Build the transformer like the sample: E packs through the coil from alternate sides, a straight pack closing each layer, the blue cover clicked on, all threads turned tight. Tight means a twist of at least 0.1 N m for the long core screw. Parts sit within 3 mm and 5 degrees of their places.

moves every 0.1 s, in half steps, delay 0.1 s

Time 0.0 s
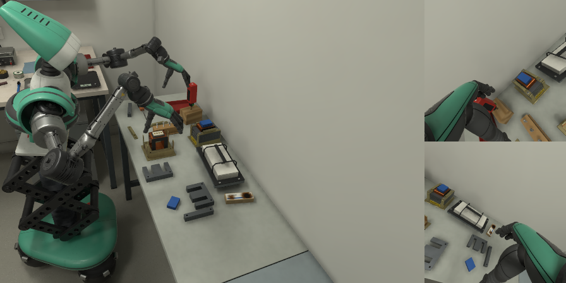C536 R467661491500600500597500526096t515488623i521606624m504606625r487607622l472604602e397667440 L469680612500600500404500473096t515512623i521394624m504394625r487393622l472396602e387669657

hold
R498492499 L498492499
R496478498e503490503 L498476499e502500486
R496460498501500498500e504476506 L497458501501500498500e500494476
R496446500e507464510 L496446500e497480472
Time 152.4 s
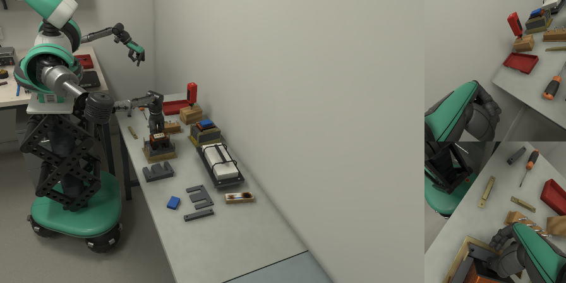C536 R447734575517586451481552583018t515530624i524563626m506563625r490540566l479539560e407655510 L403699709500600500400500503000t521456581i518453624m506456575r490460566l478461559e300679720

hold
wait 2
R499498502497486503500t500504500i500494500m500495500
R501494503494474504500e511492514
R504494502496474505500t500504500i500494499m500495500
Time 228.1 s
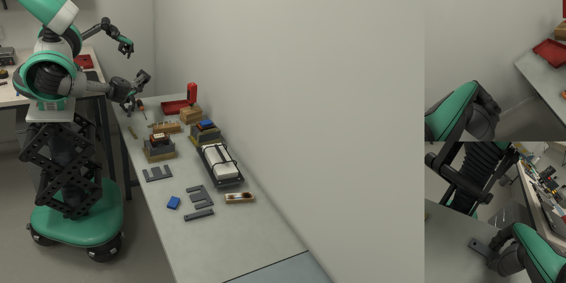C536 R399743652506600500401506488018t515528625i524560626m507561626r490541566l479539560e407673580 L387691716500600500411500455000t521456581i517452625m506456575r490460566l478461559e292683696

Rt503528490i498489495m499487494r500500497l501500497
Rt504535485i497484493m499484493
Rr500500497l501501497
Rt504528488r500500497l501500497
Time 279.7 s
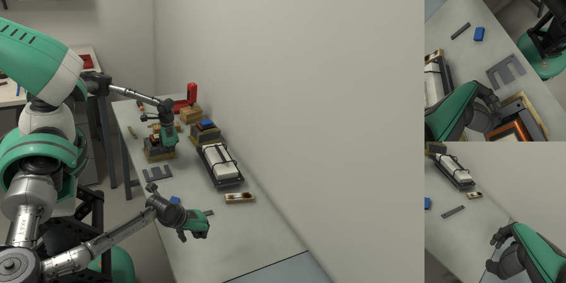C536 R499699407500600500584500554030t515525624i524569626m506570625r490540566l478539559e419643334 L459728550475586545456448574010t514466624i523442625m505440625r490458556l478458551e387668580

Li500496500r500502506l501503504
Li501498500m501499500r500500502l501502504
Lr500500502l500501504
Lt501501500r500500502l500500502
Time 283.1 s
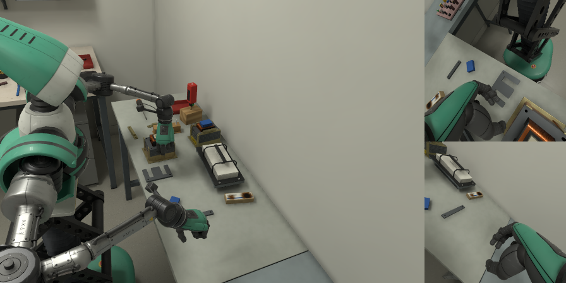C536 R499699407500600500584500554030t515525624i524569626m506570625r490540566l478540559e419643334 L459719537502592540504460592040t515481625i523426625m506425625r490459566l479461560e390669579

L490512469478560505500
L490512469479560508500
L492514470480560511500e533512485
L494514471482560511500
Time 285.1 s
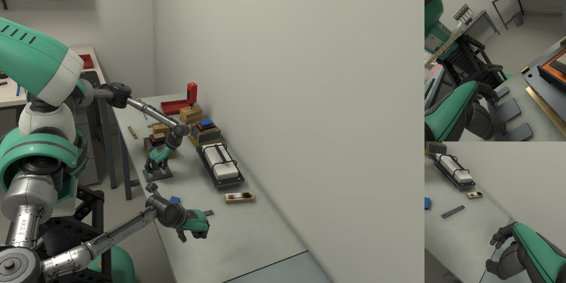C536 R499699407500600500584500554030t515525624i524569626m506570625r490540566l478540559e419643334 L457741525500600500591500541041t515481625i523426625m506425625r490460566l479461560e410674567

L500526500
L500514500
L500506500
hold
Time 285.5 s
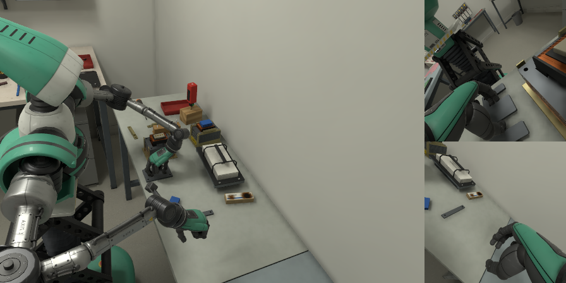C536 R499699407500600500584500554030t515525624i524569626m506570625r490540566l478540559e419643334 L457744525501600500591500541041t515481625i523425625m506425625r490460566l479461560e410675567

hold
L499502502t499501500
L499500502m500501500
L500498500i500501501
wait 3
L500502500t500497500i500502500m500503500
Lt500495500i500502499m500505500
Lt500495500m501500500
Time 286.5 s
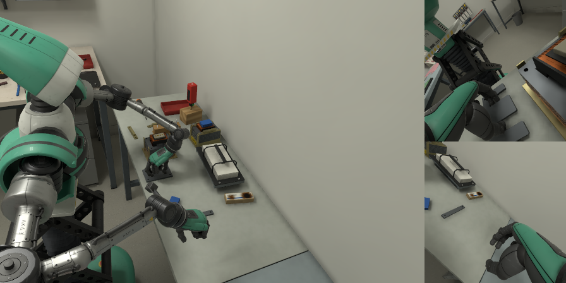C536 R499699407500600500584500554030t515525624i524569626m506570625r490540566l478539559e419643334 L456744525500600500591500541038t515479625i524426626m506426626r490460566l479461560e410675567

Lt500499500i500502500m500501500
Lt501486497i499509499m500507498r500500498l500500499
Lt503473492i499516497m499515495r500500497l501500497
Lt504463486i498521494m499519493
Lr500500497l501499497
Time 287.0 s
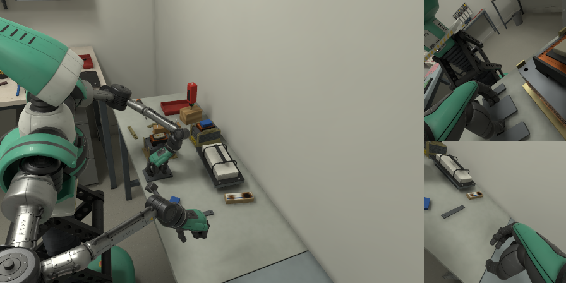C536 R499699407500600500584500554030t515525624i524569626m506570625r490540566l478539559e419643334 L457744525500600500591500541033t515476624i524428626m506428625r490460563l479461557e410675567

Lt504463486i498521494m499519493r500500497
Lr500500497l500500498
Lt504469488i498519495m500517494r500500497l500500498
Lt504469487r500500497l500500498
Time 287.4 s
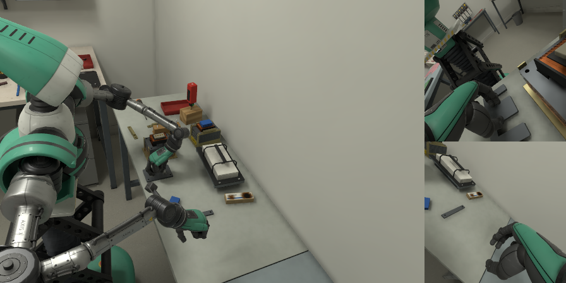C536 R499699407500600500584500554030t515525624i524569626m506570625r490540566l478540559e419643334 L457743525500600500591500541024t515472624i524433625m506431625r491460560l479460554e410675567

L501506503
L499502502t504468486i497515495m499516494r499499498l500499498
L499498502
L499494502
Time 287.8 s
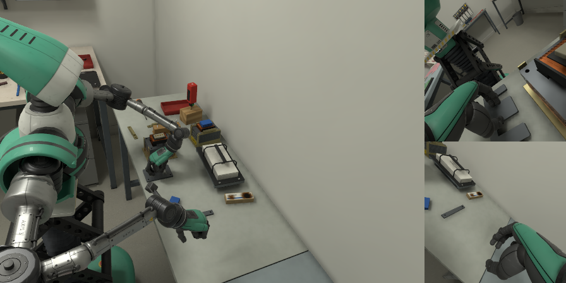C536 R499699407500600500584500554030t515525624i524569626m506570625r490540566l478539559e419643334 L457743525500600500591500541024t514471623i523433625m506431625r490459557l479459552e409675567

L500490500r500499499l500499499
L500484500
L500480500
L500480500r500498499
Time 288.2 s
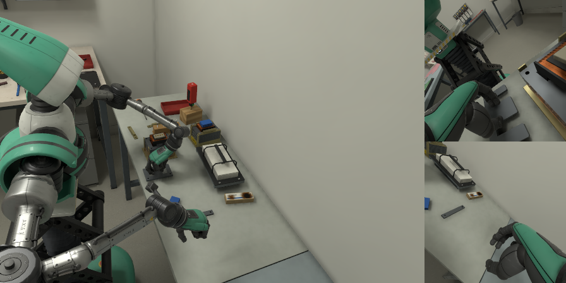C536 R499699407500600500584500554030t515525624i524569626m506570625r490540566l478539559e419643334 L457741525500600500591500541024t514471623i523433625m506430625r490459557l478458551e409674568

L500484500
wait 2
L498496499
hold
L500494500
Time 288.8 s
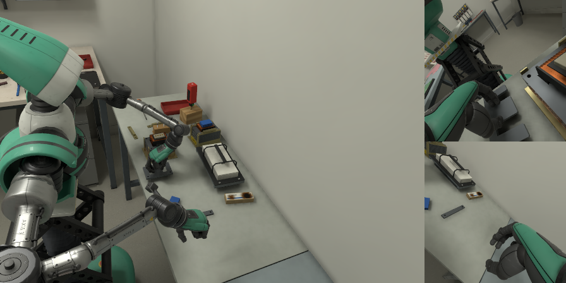C536 R499699407500600500584500554030t515525624i524569626m506570625r490540566l478539559e419643334 L457739525500600500591500541024t514471623i523433625m506430625r490457556l478458551e409674568

L500482500
L501466503
L506458511
L512456521499500502500
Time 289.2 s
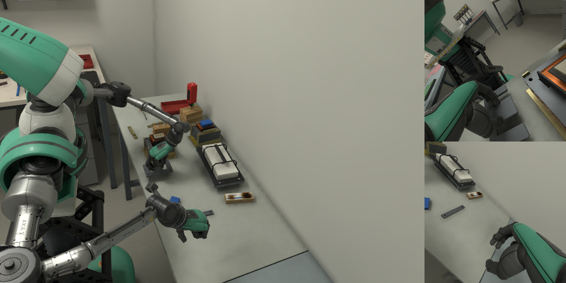C536 R499699407500600500584500554030t515525624i524569626m506570625r490540566l478539559e419643334 L457734526500600500591500541024t514471623i523433625m506430625r490457556l478458551e409672569

L516458527e508476506
L517460530499498502500e510468507
L518460533499498502500e512464508
L518460533499500502500e513464506
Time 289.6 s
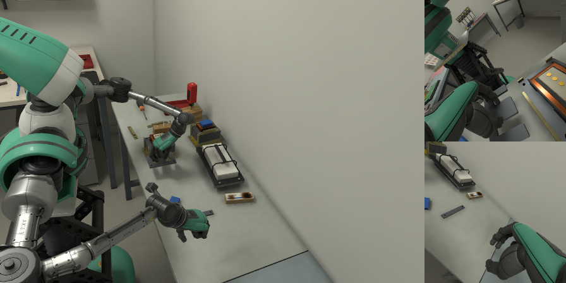C536 R499699407500600500584500554030t515525624i524569626m506570625r490540566l478539559e419643334 L461725532499600499591502542024t514471623i522433625m506430625r490457556l478458551e411666570

L516468532501500503500e512466503
L515480529499498502500e515468500
L510500518e512480499
L504514506500500500500e508494497
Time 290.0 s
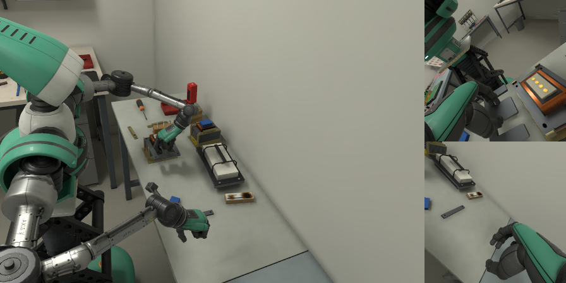C536 R499699407500600500584500554030t515525624i524569626m506570625r490540566l478540559e419643334 L464722538497600498590503542024t514471623i522433625m506430625r490457556l478458551e413660571

L500512500
L500502500
hold
hold
hold
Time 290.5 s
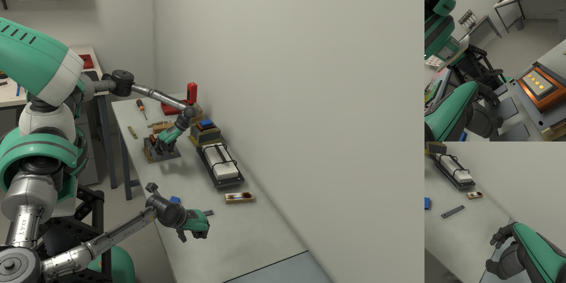C536 R499699407500600500584500554030t515525624i524569626m506570625r490540566l478540559e419643334 L464724538497600499591503542024t514471623i522433625m506430625r490457556l478458551e413660570

L497492507497486497500
L492488516495476491500
L492492523495480491500
L493498521
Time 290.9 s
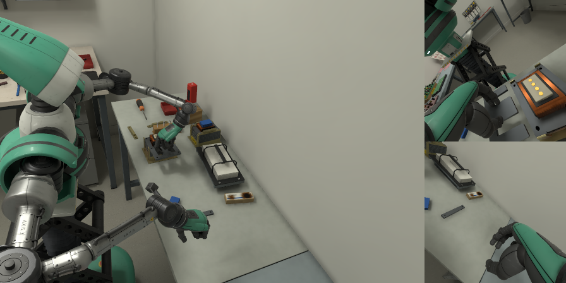C536 R499699407500600500584500554030t515525624i524569626m506570625r490540566l478539559e419643334 L464723541502600496585500553024t514471623i522433625m506430625r490457556l478458551e408660574

L497500516498500499500
L502500510500506500500
L497498505500510500500
L492498507500512500500
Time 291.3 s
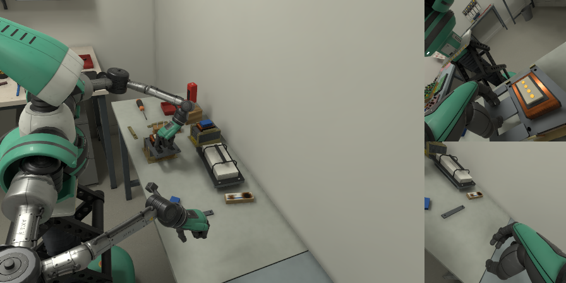C536 R499699407500600500584500554030t515525624i524569626m506570625r490540566l478539559e419643334 L463724543502600495587501550024t514471623i522433625m506430625r490457556l478458551e407660574

L491500511500508500500
L491500511500504500500
L492500512502502501500
L492498512
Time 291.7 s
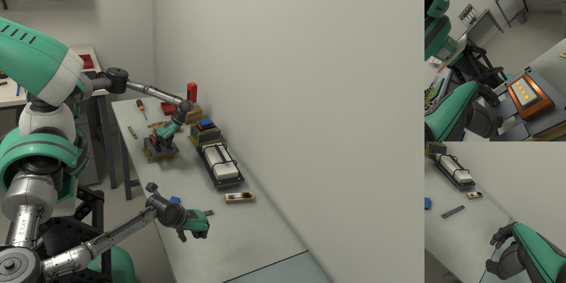C536 R499699407500600500584500554030t515525624i524569626m506570625r490540566l478539559e419643334 L461724546502600495589501546024t514471623i522433625m506430625r490457556l478458551e406660575

L493498510
L493498510
hold
hold
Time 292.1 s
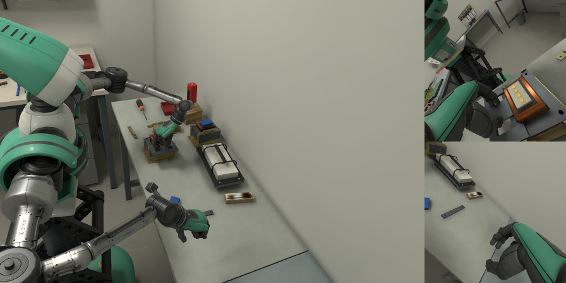C536 R499699407500600500584500554030t515525624i524569626m506570625r490540566l478539559e419643334 L460724548501600496589501546024t514471623i522433625m506430625r490457556l478458551e405659576

L500496500
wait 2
L498498504504500502500
L497498507505500503500
L493498510505500503500
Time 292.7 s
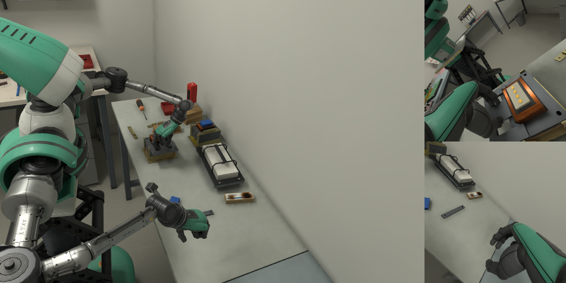C536 R499699407500600500584500554030t515525624i524569626m506570625r490540566l478539559e419643334 L460724549500600498589501546024t514471623i522433625m506430625r490457556l478458551e405659575

L493496510
L495496511502500501500
L495496511
L496496509
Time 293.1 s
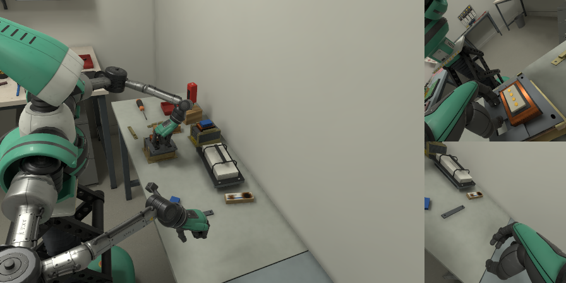C536 R499699407500600500584500554030t515525624i524569626m506570625r490540566l478539559e419643334 L459724552499600499589501546024t514471623i522433625m506430625r490457556l478458551e405659576

L497496503
hold
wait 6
Lt504473489i499513496m500515494
Lt503487496i500505498m500507497r500502503l500500502
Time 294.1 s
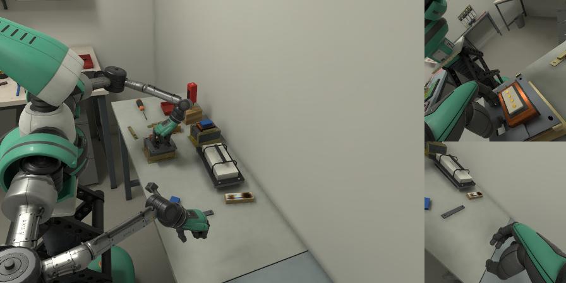C536 R499699407500600500584500554030t515525624i524569626m506570625r490540566l478539559e419643334 L458724552499600499589501546024t514471623i523433625m506430625r490457556l478458551e404659576

Lt501504500i501495500m500498499r500501505l501503505
Lt501510501i501492501m500495500r500502506l500502505
Lt500513501i501491501l500501503
Lt500508501i500496501r500500502l500500502
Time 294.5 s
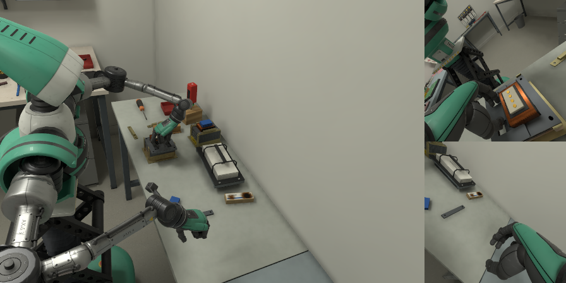C536 R499699407500600500584500554030t515525624i524569626m506570625r490540566l478539559e419643334 L458724552500600500589501546037t515479624i524426625m506426625r490459562l478461556e404659576

L500502500i500499500r500500502
Lr500500502l501500502
Lr500500502
Lr500500502l500500502
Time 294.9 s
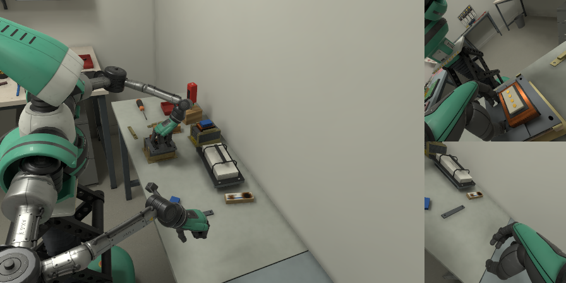C536 R499699407500600500584500554030t515525624i524569626m506570625r490540566l478539559e419643334 L458724552499600500589501546041t515481624i524425625m507425625r490459566l478461559e404659576

Ll500500501
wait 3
L504496491500498500500
L513488475500496500500e516492494
L524488458500492500500
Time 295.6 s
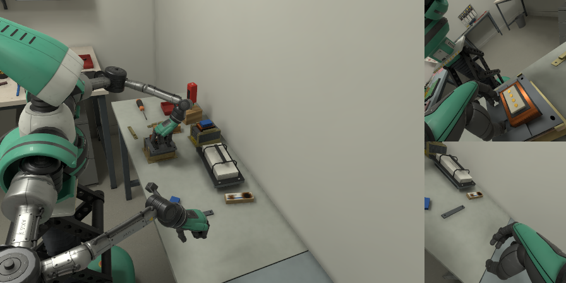C536 R499699407500600500584500554030t515525624i524569626m506570625r490540566l478539559e419643334 L460723549499600499588501547041t515481624i524425625m507425625r490459566l479461559e406659576

L529496445500486500500
L527510446500486500500
L518524460500490500500
L506526483500494500500
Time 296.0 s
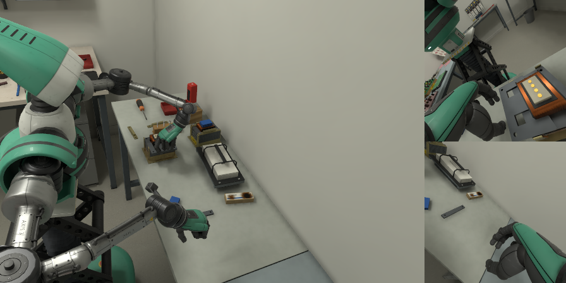C536 R499699407500600500584500554030t515525624i524569626m506570625r490540566l478539559e419643334 L465725539499600500584501555041t515481624i524425625m507425625r490459566l479461559e411661572

L495518511
L487508529
L482504536
L481500537
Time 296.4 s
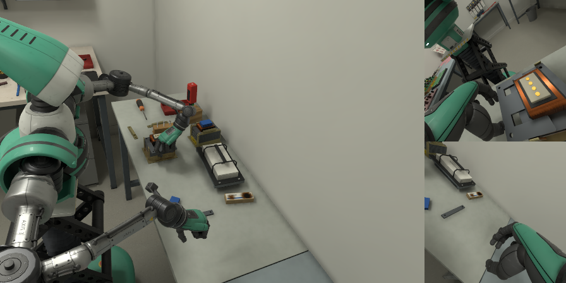C536 R499699407500600500584500554030t515525624i524569626m506570625r490540566l478539559e419643334 L463728543499600500583501556041t514481624i524425625m507425625r490459566l479461559e409661573

L483500536
L487500529t502500500
hold
hold
